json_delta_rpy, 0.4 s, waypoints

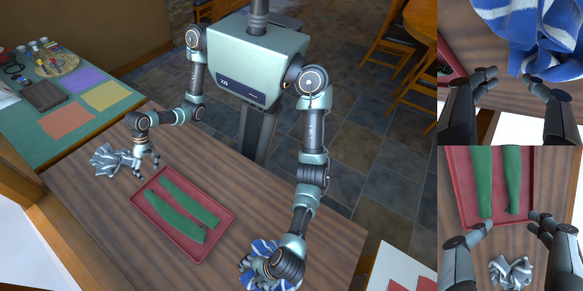R 526 -175 932, 27 20 -94, 96 -1 28, 60, tips 0 -39 146, 12 38 147, -12 38 147. L 568 376 843, 18 -27 -95, 25 94 -23, 40, tips 0 29 145, 12 -28 147, -12 -28 146. Base. Camera 726 361 1724, -49 -38 -78, -61 79 0

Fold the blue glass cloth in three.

{"right": {"position": {"x": -0.1, "y": 0.1, "z": 0.1}, "thumb": {"thumb_x": 0.0, "thumb_y": -0.3, "thumb_z": 0.0}, "index": {"index_x": 0.0, "index_y": -0.4, "index_z": 0.0}, "middle": {"middle_x": 0.0, "middle_y": -0.4, "middle_z": 0.0}}, "left": {"position": {"x": 3.9, "y": -2.9, "z": -6.1}, "rotation": {"roll": 2.1, "pitch": -1.5, "yaw": -0.7}, "grip": 0.31, "index": {"index_x": 0.0, "index_y": -0.4, "index_z": 0.0}, "middle": {"middle_x": 0.0, "middle_y": -0.5, "middle_z": 0.0}}, "base": {"forward": 0.2, "left": 0.0, "turn_left": 0.0}}
